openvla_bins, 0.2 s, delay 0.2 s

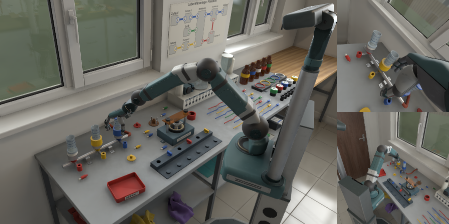R -272 94 1424, -12 89 43, -92 -27 30, 67, tips 15 6 124, 22 88 126, 4 88 126. Base. Camera 1025, 5 -85 -53

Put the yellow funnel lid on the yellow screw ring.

147 155 140 136 121 120 178 128 128 128 128 128 128 128 128 128 128 128 128
